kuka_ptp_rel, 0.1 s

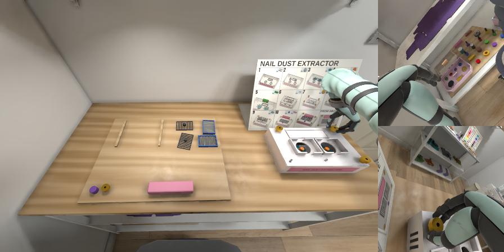R joints 79 61 -71 34 108 -126 163, 545 -585 881, -1 0 -100, -64 -77 0, 21, tips 12 22 104, 21 55 106, 6 55 105. L joints -37 25 -17 81 39 9 -22, 70 331 469, 0 0 -100, -100 0 0, 81, tips 13 10 103, 18 -89 104, 3 -89 105. Torso joints 196. Base. Head 0 38. Camera 174 0 1313, 66 0 -75, 0 -100 0

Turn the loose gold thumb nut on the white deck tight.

R: PTP_REL {A1 -1.21, A2 4.81, A3 -0.79, A4 9.27, A5 -3.68, A6 6.30, A7 -6.98}
R: GRIP(26.5)
R: SET_thumb({thumb_x -0.1, thumb_y -2.4, thumb_z -0.1})
R: SET_index({index_x 0.3, index_y 3.2, index_z -0.1})
R: SET_middle({middle_x 0.0, middle_y 2.7, middle_z 0.0})
L: PTP_REL {A1 -0.08, A2 0.01, A3 0.07, A4 0.18, A5 0.03, A6 -0.09, A7 0.00}
